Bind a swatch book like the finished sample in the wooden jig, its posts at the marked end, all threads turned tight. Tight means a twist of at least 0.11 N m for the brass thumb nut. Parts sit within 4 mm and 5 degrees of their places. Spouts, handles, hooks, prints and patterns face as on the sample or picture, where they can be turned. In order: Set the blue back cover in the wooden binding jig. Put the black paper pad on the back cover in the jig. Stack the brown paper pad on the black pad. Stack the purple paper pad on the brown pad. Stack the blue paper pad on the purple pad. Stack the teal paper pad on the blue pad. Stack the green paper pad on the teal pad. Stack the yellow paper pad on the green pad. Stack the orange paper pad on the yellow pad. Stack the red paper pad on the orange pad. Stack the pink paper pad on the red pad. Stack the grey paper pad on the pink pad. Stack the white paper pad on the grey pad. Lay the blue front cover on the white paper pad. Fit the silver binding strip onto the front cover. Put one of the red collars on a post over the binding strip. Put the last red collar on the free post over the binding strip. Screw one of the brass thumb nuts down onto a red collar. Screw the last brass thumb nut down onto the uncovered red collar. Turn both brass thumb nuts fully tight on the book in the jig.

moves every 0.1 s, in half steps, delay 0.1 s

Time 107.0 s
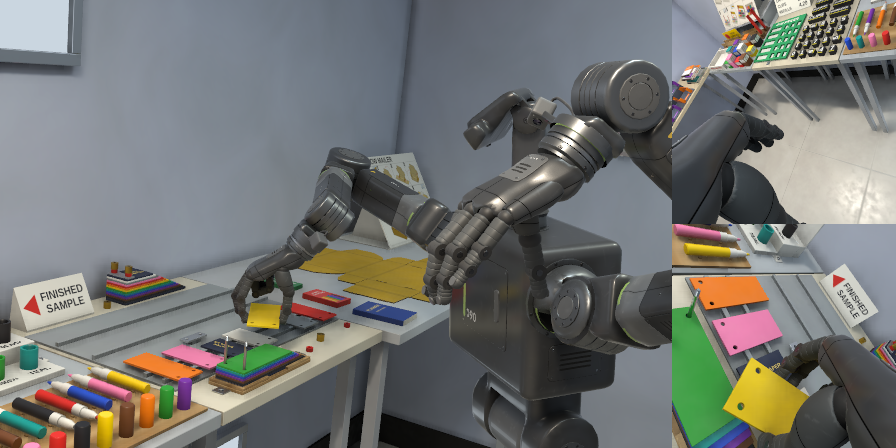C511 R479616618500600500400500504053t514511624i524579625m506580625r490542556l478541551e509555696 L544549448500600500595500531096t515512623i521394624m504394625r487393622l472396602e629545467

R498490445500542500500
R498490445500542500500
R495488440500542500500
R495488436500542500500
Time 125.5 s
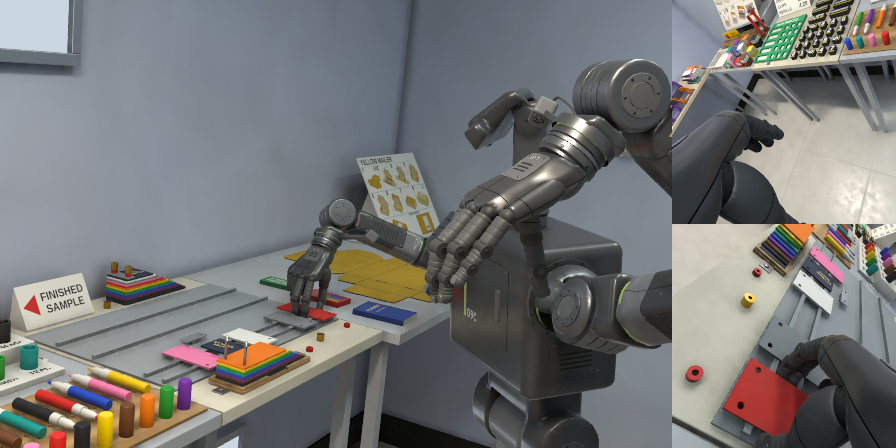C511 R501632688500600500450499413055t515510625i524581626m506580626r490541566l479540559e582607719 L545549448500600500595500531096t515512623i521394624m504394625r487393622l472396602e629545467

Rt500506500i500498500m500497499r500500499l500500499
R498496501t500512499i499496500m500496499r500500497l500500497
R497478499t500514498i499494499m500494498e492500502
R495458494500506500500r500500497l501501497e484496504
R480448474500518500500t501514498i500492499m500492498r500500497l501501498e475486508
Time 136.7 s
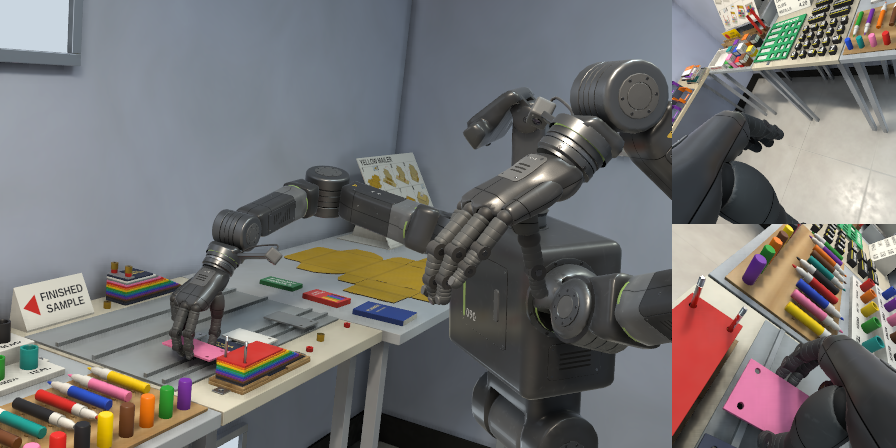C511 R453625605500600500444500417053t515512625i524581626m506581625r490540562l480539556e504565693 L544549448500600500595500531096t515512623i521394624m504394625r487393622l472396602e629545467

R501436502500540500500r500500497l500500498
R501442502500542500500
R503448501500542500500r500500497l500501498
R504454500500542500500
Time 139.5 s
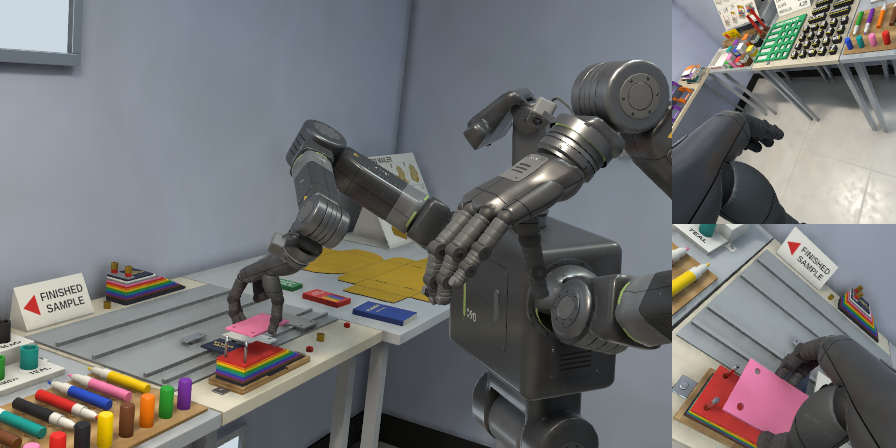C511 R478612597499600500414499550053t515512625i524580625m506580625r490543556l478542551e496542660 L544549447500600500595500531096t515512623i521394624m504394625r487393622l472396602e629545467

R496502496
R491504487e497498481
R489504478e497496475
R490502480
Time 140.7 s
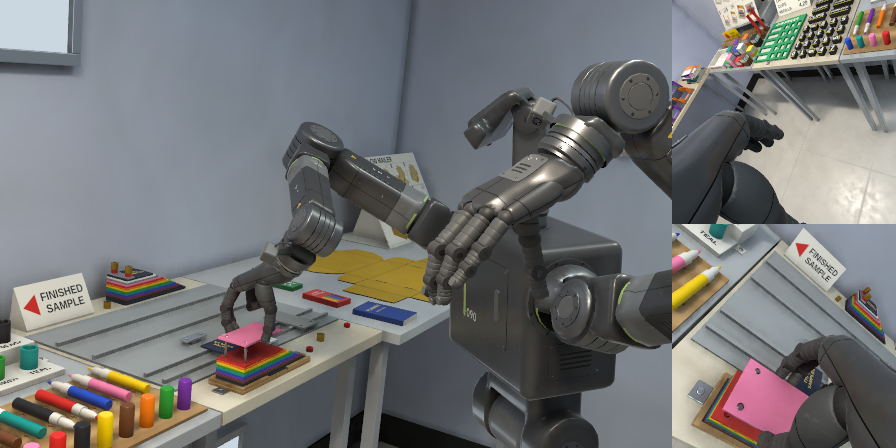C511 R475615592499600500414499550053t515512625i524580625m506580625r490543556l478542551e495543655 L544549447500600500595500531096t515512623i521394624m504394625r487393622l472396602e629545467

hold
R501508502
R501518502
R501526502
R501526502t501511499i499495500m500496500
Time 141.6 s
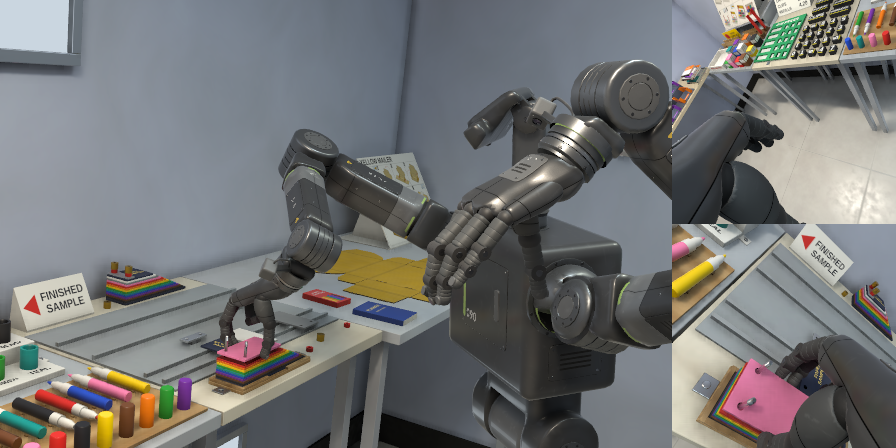C511 R476622592500600500413499550056t515510625i524581625m506582626r490543556l478542551e493547653 L544549447500600500595500531096t515512623i521394624m504394625r487393622l472396602e629545467

Rt500498500i500502500m500503500
Rt500498500i500502500
Rt500499500i500502500r500498502l500499501
Rr500498506l501498505
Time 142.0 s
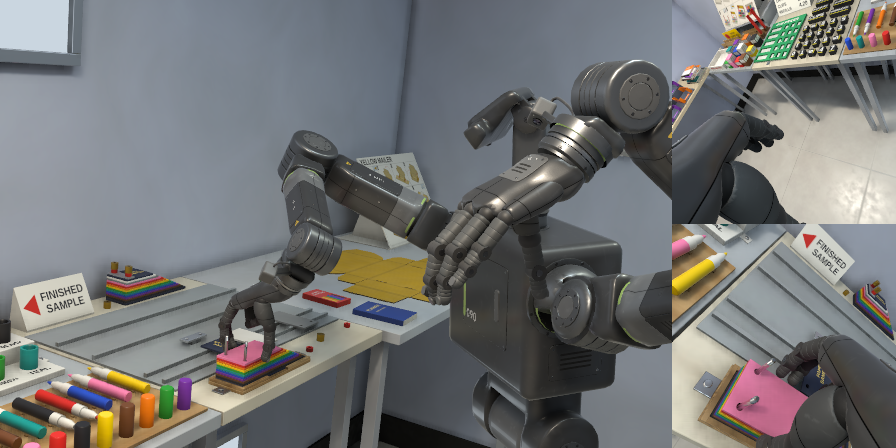C511 R476623592499600500413499550061t515508625i524583625m506584626r490543556l478542551e493547653 L544549447500600500595500531096t515512623i521394624m504394625r487393622l472396602e629545467

Rr500500505l500498504
R502486504500498500500r500499504l501499506
R503464505500496500500r500500502
R503456525500486500500t500501500r500500502l501500504e518476540
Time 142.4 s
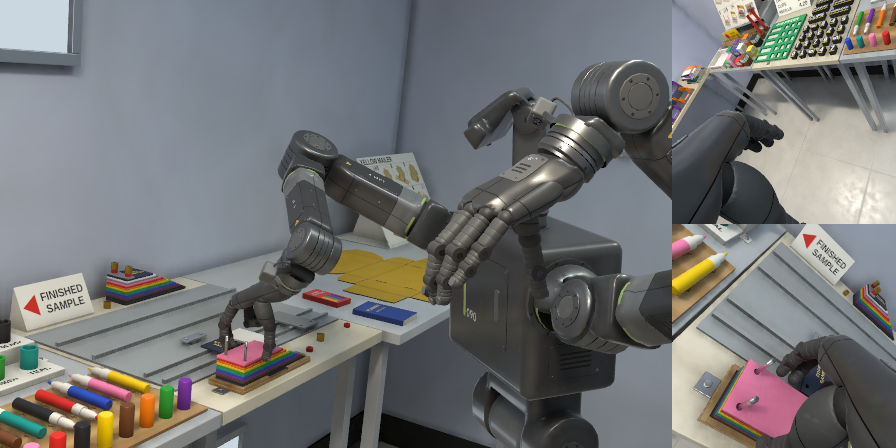C511 R476621592500600500413500549061t515508625i524584625m506585626r490541561l479539556e494546654 L544549447500600500595500531096t515512623i521394624m504394625r487393622l472396602e629545467

R503470556500472500500r500500502l500500502e526482583
R505488582500462500500r500500502
R507502590500458500500r500500502
R509508585499458498500r500500502l500500501
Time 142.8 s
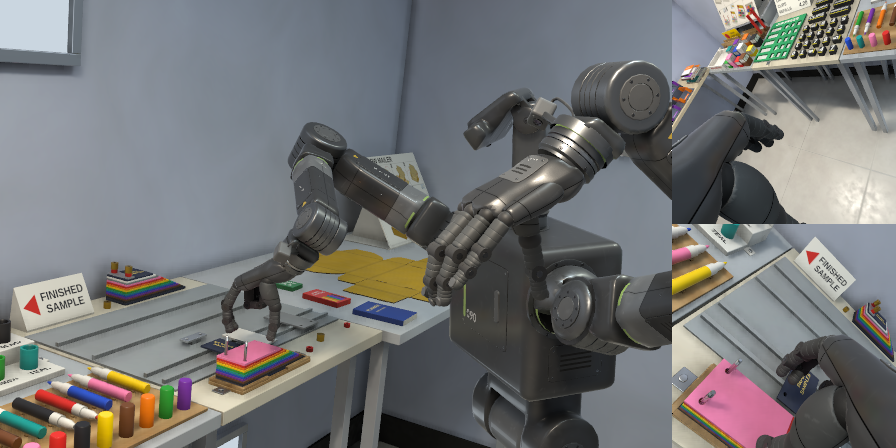C511 R476616604499600500405499531061t515509625i524584625m506585626r490541564l478539559e500546675 L544549447500600500595500531096t515512623i521394624m504394625r487393622l472396602e629545467

R508510579500458500500
R509508572500458500500
R510508569500458500500
R510508569500458500500
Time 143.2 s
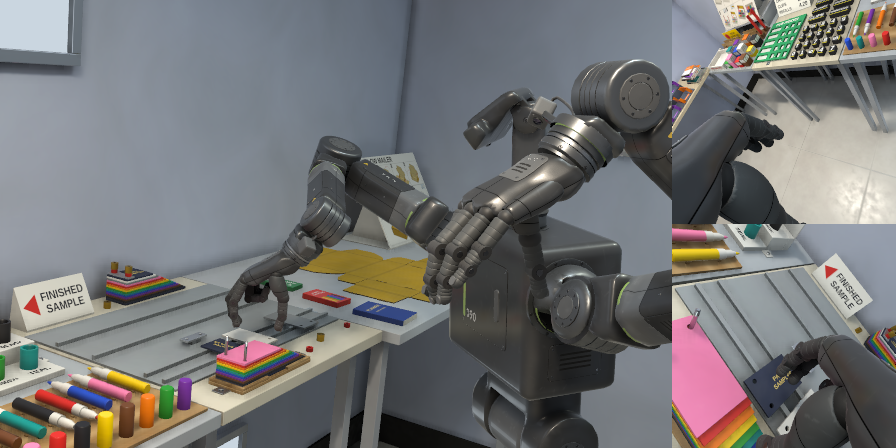C511 R478618619500600500400500502061t515509625i524584625m506585626r490541566l478539560e512556699 L544549447500600500595500531096t515512623i521394624m504394625r487393622l472396602e629546467

R510508566500458500500
R510508566500456500500
R511508564500456500500
R511508564500458500500
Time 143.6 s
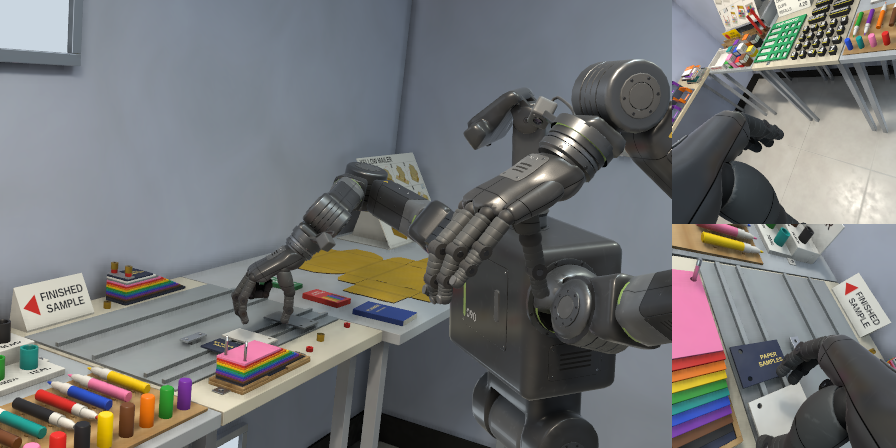C511 R480620632500600500404500472061t515509625i524584625m506585626r490541566l478539560e531572717 L544549448500600500595500531096t515512623i521394624m504394625r487393622l472396602e629546467

R512508565500458500500
R515510566500458500500
R515510566501456502500
R518510567503456501500
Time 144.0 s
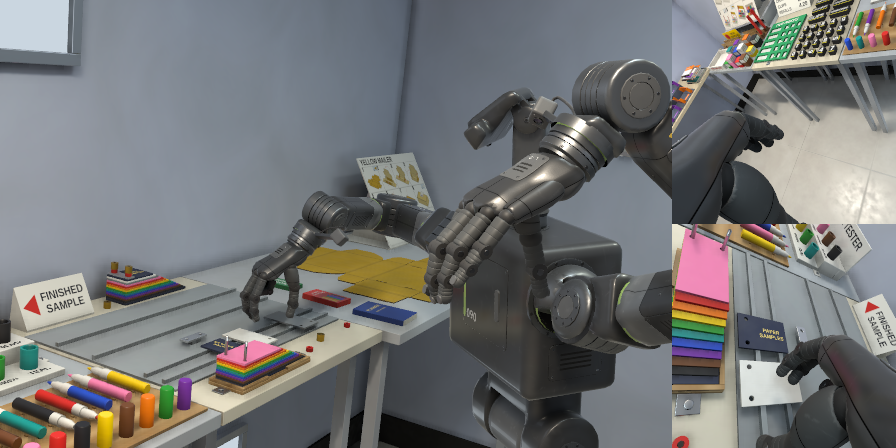C511 R483622645500600499416499446061t515509625i524584625m506585626r490541566l478539560e550587723 L544549448500600500595500531096t515512623i521394624m504394625r487393622l472396602e629546467

R518510569502456499500
R522510576502456499500
R525512582500458500500e558546496
R525512577500464500500e548540494
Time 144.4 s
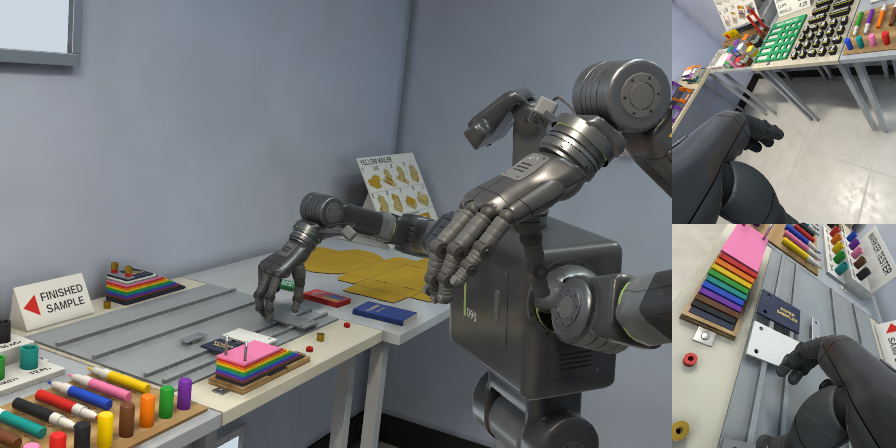C511 R488624660500600500436499423061t515509625i524584625m506585626r490541566l478539560e563596724 L544549448500600500595500531096t515512623i521394624m504394625r487393622l472396602e629546467

R520510564500472500500e535528494
R512506543502482499500
R505502520502492499500
hold
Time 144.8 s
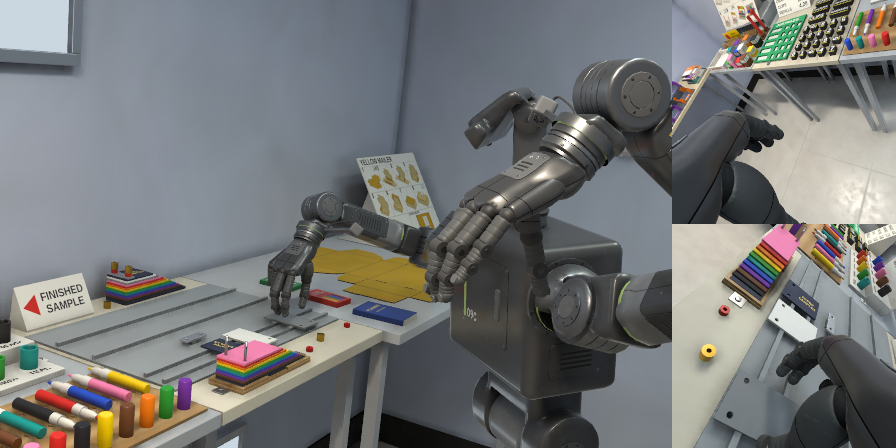C511 R491626672500600499450499414061t515509625i524584625m506585626r490541566l478539560e568600723 L545548448500600500595500531096t515512623i521394624m504394625r487393622l472396602e629545467

hold
hold
hold
hold
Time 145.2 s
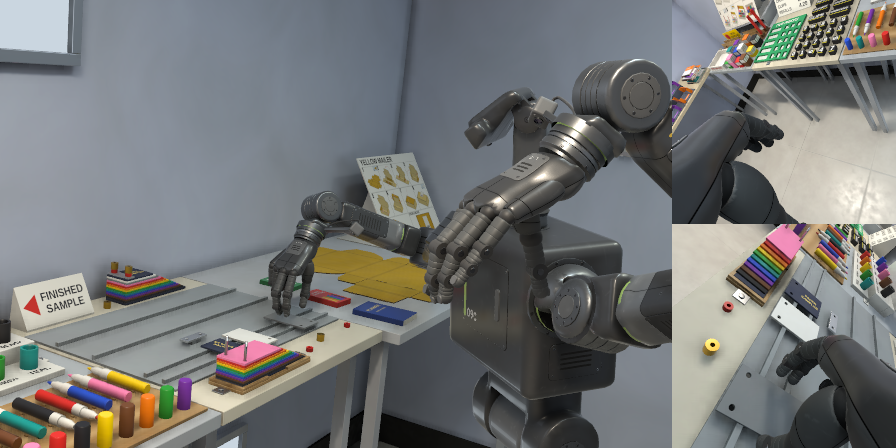C511 R492626672500600500450500413061t515509625i524584625m506585626r490541566l478539560e568600723 L545549448500600500595500531096t515512623i521394624m504394625r487393622l472396602e629545467

R496500497
hold
hold
R497500499
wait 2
R500512500
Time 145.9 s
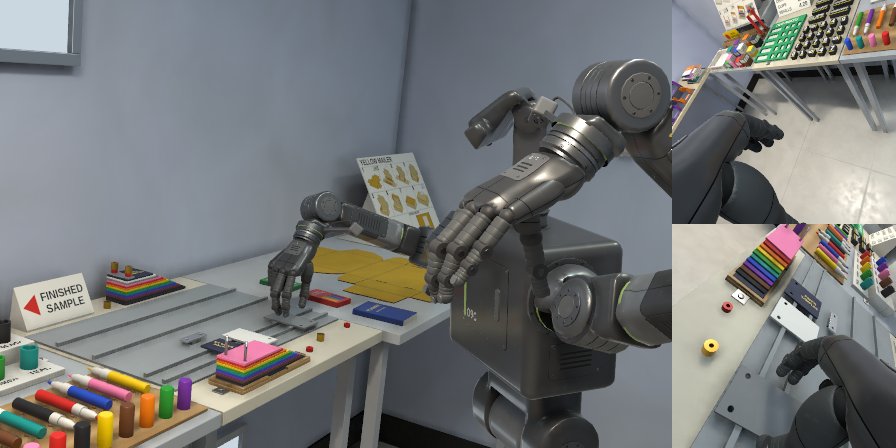C511 R491626671500600500450500413061t515509625i524584625m506585626r490541566l478539560e568600723 L545549448500600500595500531096t515512623i521394624m504394625r487393622l472396602e629545467

R500524500500498500500
R501530497
R499528498t500502500i500497500m500497500
R497518499t500504500i500495500m500495500
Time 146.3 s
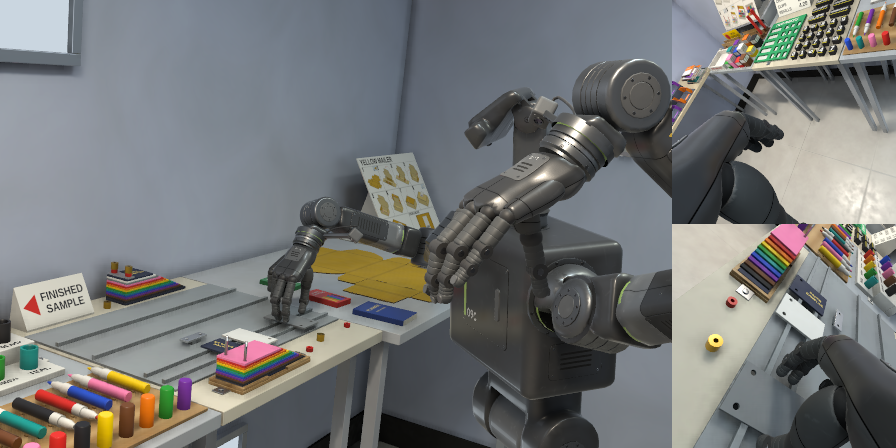C511 R492631671500600500451500413061t515509625i524584625m506585626r490541566l478539560e569600723 L545549448500600500595500531096t515512623i521394624m504394625r487393622l472396602e629545467

Rm500495500
Rt500504500i500495500m500494500
R498500501t500502500i500499500m500499500
Rt500508500i499497500m500497499r500500499l501500498
R498496501t501513498i499495499m500495498r500500497
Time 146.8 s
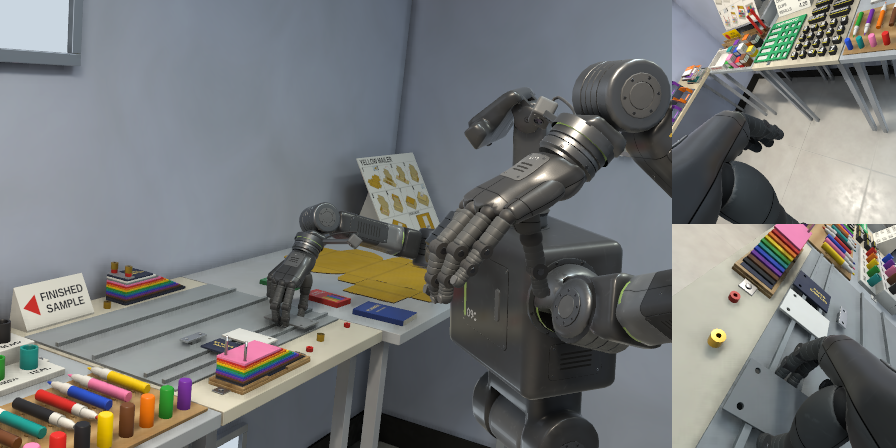C511 R491632671500600500451500413055t515510625i524581626m506581626r490541565l479539559e570600723 L545549448500600500595500531096t515512623i521394624m504394625r487393622l472396602e629545467

R497480499500502500500l501500497e496502500
R496460496500506500500t501514498i500493499m500493498r500500497e492498502
R488448481500518500500i500492500m500492499r500500497l500500498e481492503
R480448465500530500500t500513499l500500498e473484504
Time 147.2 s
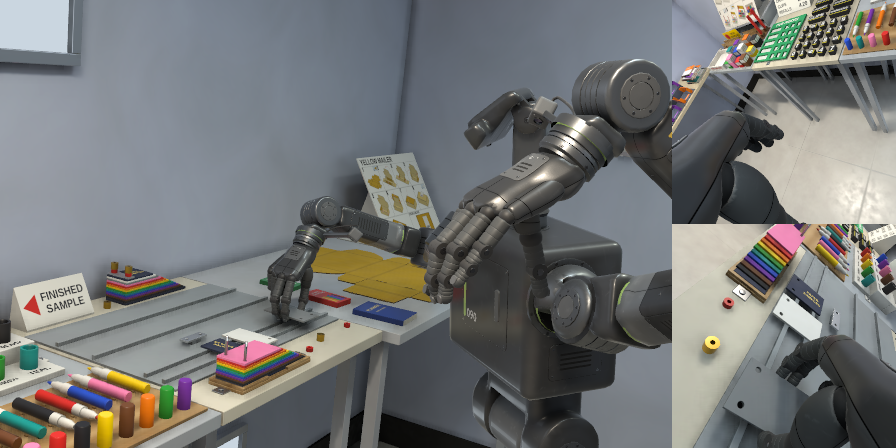C511 R490626670500600500446499416053t515512624i524580625m506580625r490541562l479540556e568599723 L544549448500600500595500531096t515512623i521394624m504394625r487393622l472396602e629546467

R473462451500538500500r500500497l500500498e464476504
R469478442500540500500e458468505
R470488439500540500500t501514499i499494499r500501497l500501498e450462502
R473492440500540500500e447458502
